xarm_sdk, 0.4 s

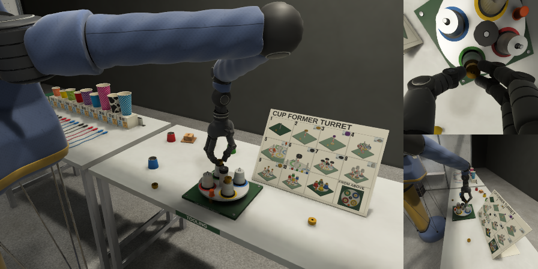R 670 -392 127, -1 0 -100, -86 51 1, 16, tips 0 -19 176, 15 21 178, -15 18 177. Base. Camera -248 -944 710, 75 53 -40, 57 -82 -2
arm.set_servo_cartesian([670.0, -392.1, 126.9, 179.7, -0.3, -120.7])
arm.set_gripper_position(91)
arm.move_thumb(0.0, -19.2, 176.5)
arm.move_index(15.2, 21.0, 177.9)
arm.move_middle(-15.2, 18.3, 177.5)
base.move(0.0, 0.0, 0.0)

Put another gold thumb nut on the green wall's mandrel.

arm.set_servo_cartesian([669.2, -394.5, 126.0, 180.0, -0.2, -165.9])
arm.set_gripper_position(9)
arm.move_thumb(0.0, -8.5, 172.5)
arm.move_index(15.2, 9.8, 174.4)
arm.move_middle(-15.2, 11.4, 175.3)
